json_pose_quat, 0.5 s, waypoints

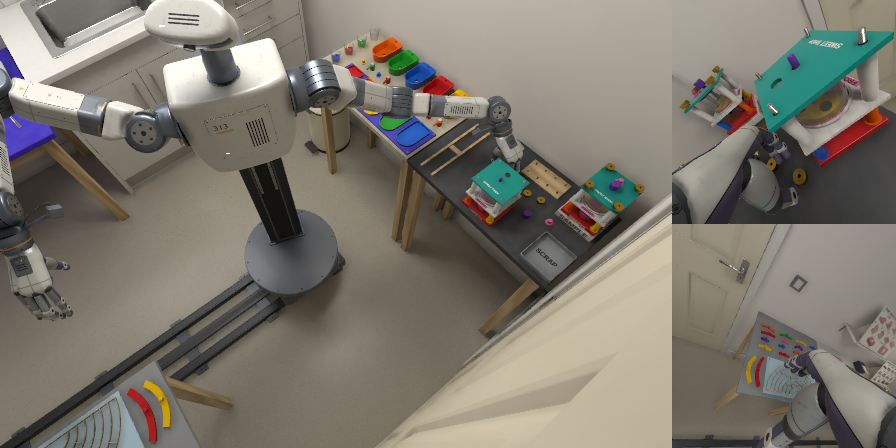R 391 -487 405, 0 0 -100, 100 0 0, 96, tips 15 -12 123, 21 106 124, 4 106 125, -13 107 122, -28 104 102. L 235 798 57, 0 0 -100, -95 -32 0, 39, tips 15 -20 125, 24 -74 126, 6 -74 126, -10 -40 66, -22 -39 60. Base. Camera 891 60 1276, -46 9 -88, 30 95 -6
{"right": {"position": [0.391, -0.487, 0.405], "rotation": [0.000, -0.707, -0.707, 0.000], "gripper": 0.096, "thumb": [0.015, -0.012, 0.123], "index": [0.021, 0.106, 0.124], "middle": [0.004, 0.106, 0.125], "ring": [-0.013, 0.107, 0.122], "little": [-0.028, 0.104, 0.102]}, "left": {"position": [0.235, 0.798, 0.057], "rotation": [0.002, 0.813, -0.583, 0.001], "gripper": 0.039, "thumb": [0.015, -0.020, 0.125], "index": [0.024, -0.074, 0.126], "middle": [0.006, -0.074, 0.126], "ring": [-0.010, -0.040, 0.066], "little": [-0.022, -0.039, 0.060]}, "base": [0.000, 0.000, 0.000]}

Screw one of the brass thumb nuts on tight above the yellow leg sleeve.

{"right": {"position": [0.390, -0.487, 0.405]}, "left": {"position": [0.235, 0.797, 0.036], "rotation": [-0.002, 0.817, -0.577, 0.000], "index": [0.024, -0.074, 0.125], "ring": [-0.010, -0.040, 0.065]}}
